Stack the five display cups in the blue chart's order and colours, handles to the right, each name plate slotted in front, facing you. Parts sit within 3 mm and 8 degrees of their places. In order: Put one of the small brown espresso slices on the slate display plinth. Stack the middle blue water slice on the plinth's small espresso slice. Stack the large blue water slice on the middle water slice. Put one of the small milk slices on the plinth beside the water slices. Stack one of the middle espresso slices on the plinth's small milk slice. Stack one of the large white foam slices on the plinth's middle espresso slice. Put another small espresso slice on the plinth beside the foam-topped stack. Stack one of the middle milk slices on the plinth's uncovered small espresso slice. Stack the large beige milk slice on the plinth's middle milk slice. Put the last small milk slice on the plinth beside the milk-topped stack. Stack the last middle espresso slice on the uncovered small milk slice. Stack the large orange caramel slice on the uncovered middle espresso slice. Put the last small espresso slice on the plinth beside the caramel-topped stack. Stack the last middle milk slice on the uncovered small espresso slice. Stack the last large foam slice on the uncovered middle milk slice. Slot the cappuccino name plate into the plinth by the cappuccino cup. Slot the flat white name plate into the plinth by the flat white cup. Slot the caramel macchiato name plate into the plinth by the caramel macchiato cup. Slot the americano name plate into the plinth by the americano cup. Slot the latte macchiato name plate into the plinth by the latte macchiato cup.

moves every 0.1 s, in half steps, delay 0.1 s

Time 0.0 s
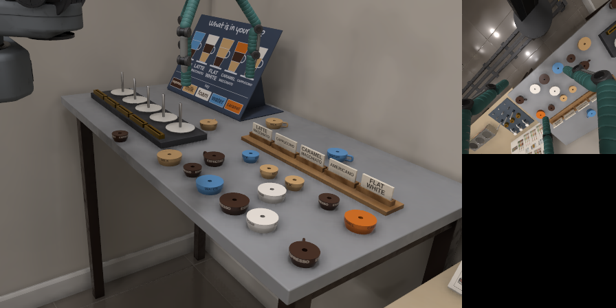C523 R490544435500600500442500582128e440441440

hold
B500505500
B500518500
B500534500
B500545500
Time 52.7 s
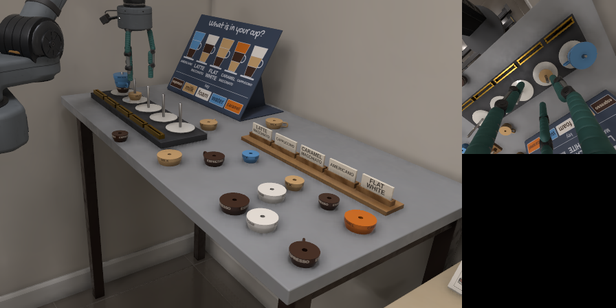C523 R433580589501600501436500577066e411487537

R557496412497520501500
R556500412497520501500
R556500412498518499500
R558500411500518500500
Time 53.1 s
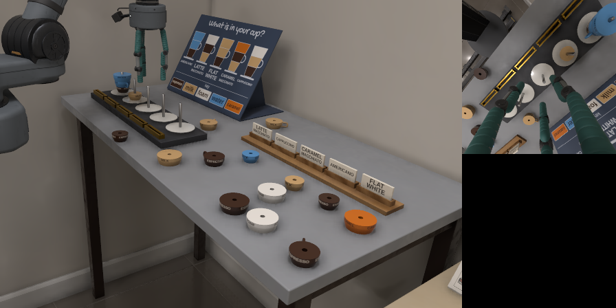C523 R445578570500600500448500585066e417481524

R557500412500518500500
R557500412497520501500
R556500412497520501500
R556502412498518499500
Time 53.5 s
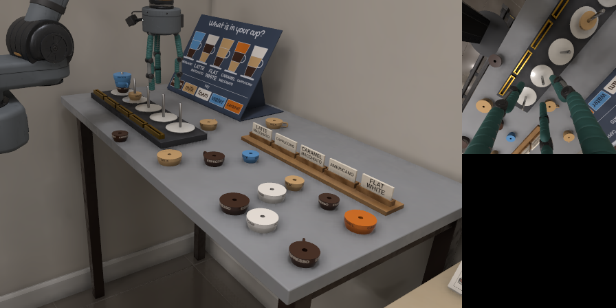C523 R458578550500600500461500592066e422478511

R557500412500518500500
R557502412500518500500
R557504412498518499500
R556504412498518499500
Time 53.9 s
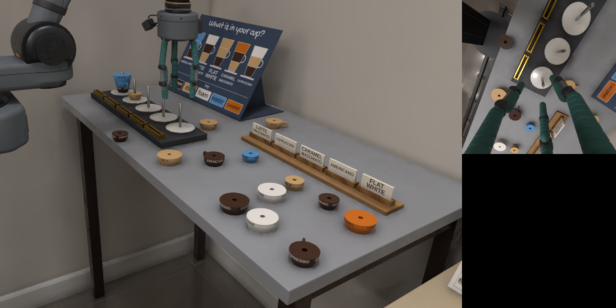C523 R470578531500600501474499596066e427477500

R556506412498520499500
R557510412500520500500
R556516414500518500500
R556522416498518499500
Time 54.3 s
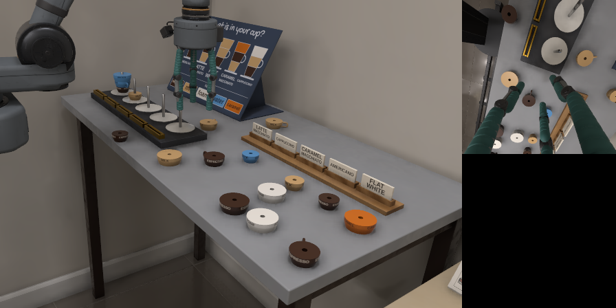C523 R482580512500600500488499599066e435478491

R549532424498516499500
R540540437498512499500
R524540461
R510534485
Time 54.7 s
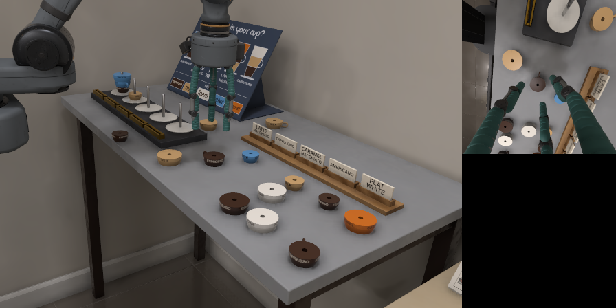C523 R493587495499600500500500600066e444482484

R502526496
R500520500
hold
hold
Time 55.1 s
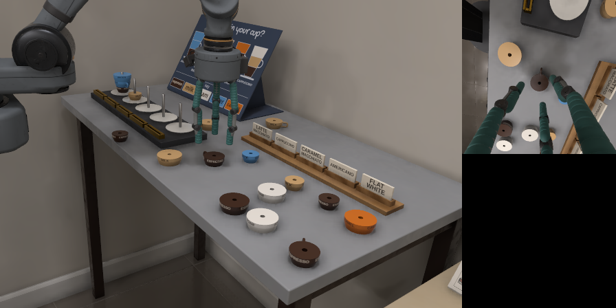C523 R494593493500600500500500600066e448484484

R499500502
hold
hold
hold
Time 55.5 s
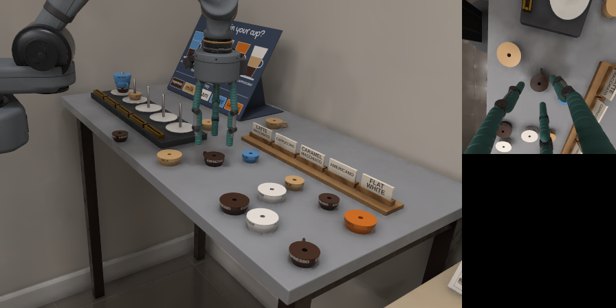C523 R494593493500600500500500600066e448484484

R501514498500502500500
R501530498
R502550501
R502558501502500501460
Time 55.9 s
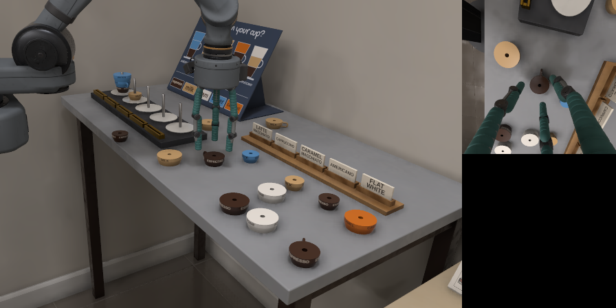C523 R494598493500600500501500600066e450485484

R500546500502500501460
R501526498501500498460
R500510500499500497460
R499502502500500500460
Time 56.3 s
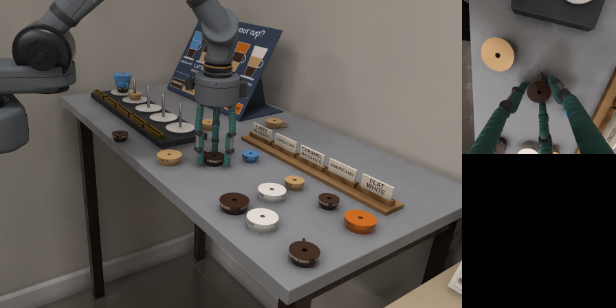C523 R494607493500600500501500600051e455489485

R500500500500500500460
R501500498500500500490
R500500500500500500490
R500500500500500500490
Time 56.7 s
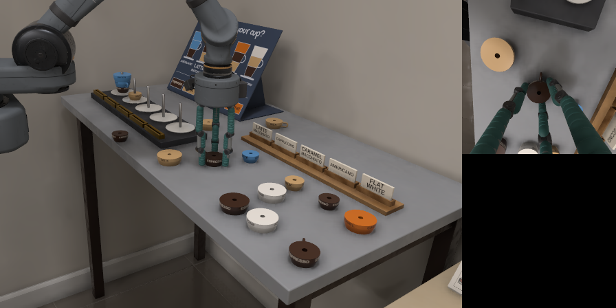C523 R494607493500600500501500600047e455489485

hold
hold
R500484500
R499464502500498500500
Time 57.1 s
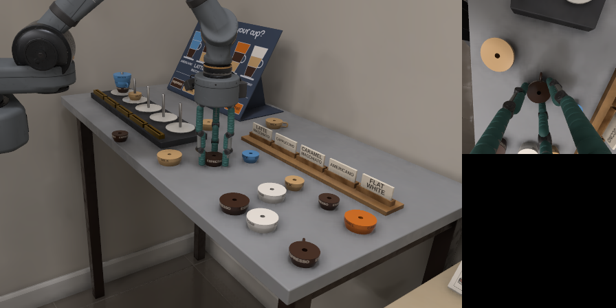C523 R494606493499600500501500600047e455489485

R497438505500490500500
R492424512500480500500
R487432518500470500500
R484448523499464502500
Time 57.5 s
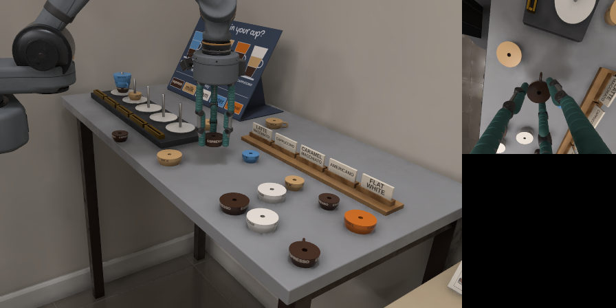C523 R493593495501600500490500600047e448484484

R484460528499462502500
R481464533500462500500
R478468536500462500500
R474474538499464502500
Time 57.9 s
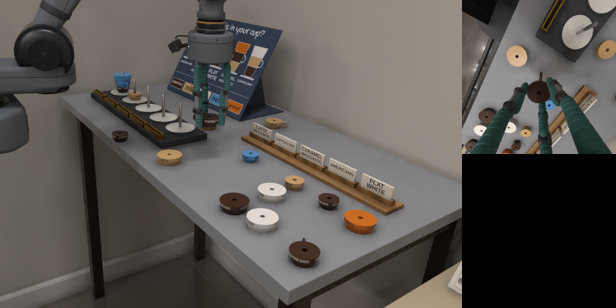C523 R489584501501600500462500593047e441480485

R473478540501464503500
R475480541502462501500
R474484543500462500500
R472486542500464500500
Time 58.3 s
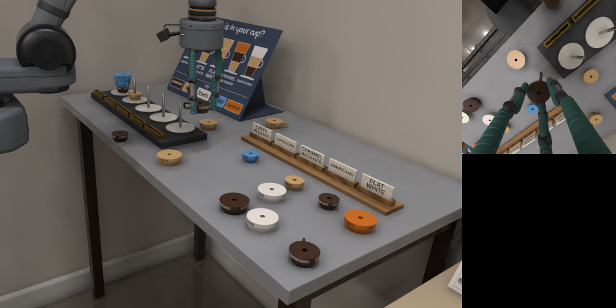C523 R484579510500600500438500578047e436478488

R473488545500464500500
R471490544500464500500
R471492544500464500500
R471494544502462501500
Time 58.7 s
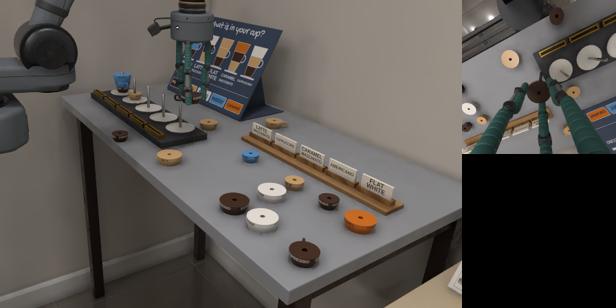C523 R478576519500600500419500558047e432477492

R473496545501462503500
R473496545499464502500
R470498546500464500500
R470498546501464498500
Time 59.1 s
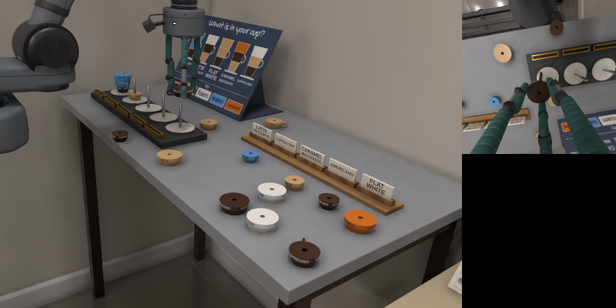C523 R472575529499600499406500533047e430477496

R471498544502462501500
R471500544502462501500
R473500545500464500500
R470500546500464500500
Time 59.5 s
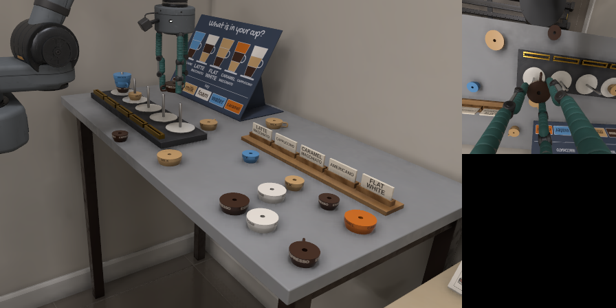C523 R465575539500600500400500505047e427478501

R471500544500464500500
R473500545500464500500
R473500545502462501500
R471500544502462501500
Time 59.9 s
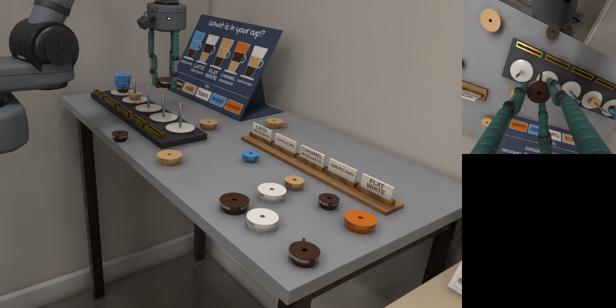C523 R459575549500600499403500477047e425479506

R471498544501464498500
R470500546501464498500
R470500546500462500500
R471500544500462500500
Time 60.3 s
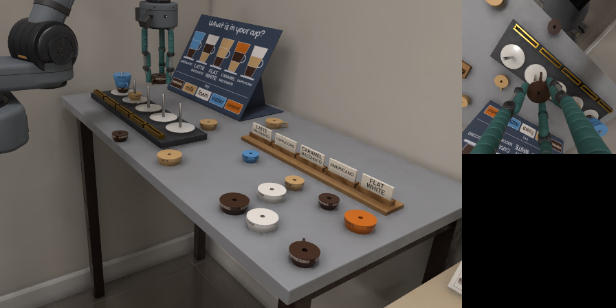C523 R453575559500600500413500451047e423480512

R473500545502464501500
R471500544502464501500
R471500544500464500500
R471502544500464500500
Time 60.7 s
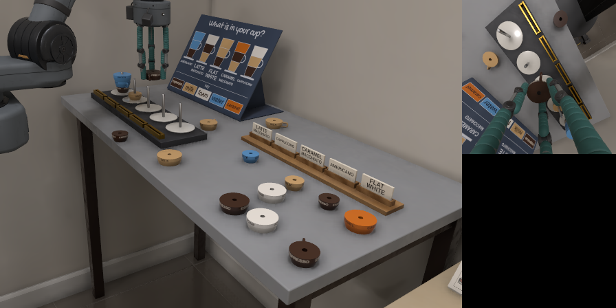C523 R447575568500600500430500428047e421482518

R472500546501462498500
R473500545501462498500
R471500544502462501500
R471502544502464501500
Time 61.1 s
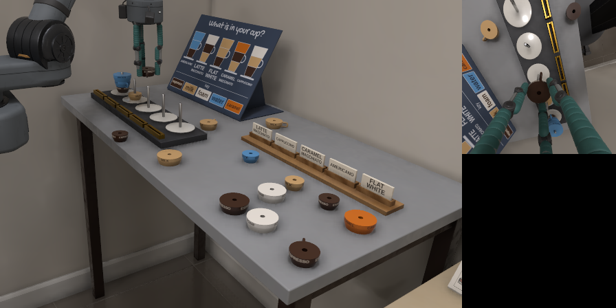C523 R441576578500600500453500412047e419485526

R473502545500464500500
R470502546500464500500
R469504549501466498500
R468504551501470498500
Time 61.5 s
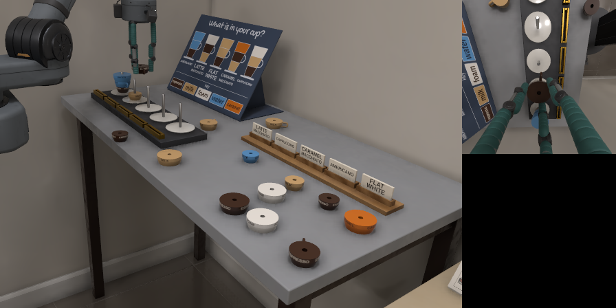C523 R434576588500600500479500402047e416489533

R473508545502480501500
R482514531502492501500
R492516516
R497516505
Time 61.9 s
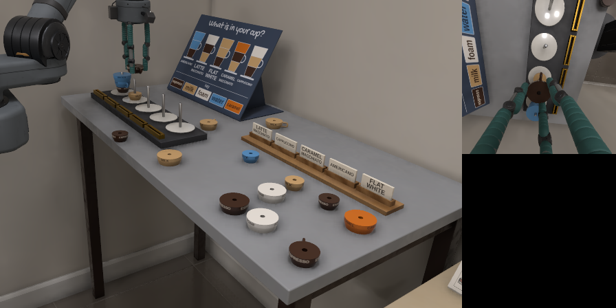C523 R429578597500600500491500400047e413493541

R498510499
hold
R500500500
hold
hold
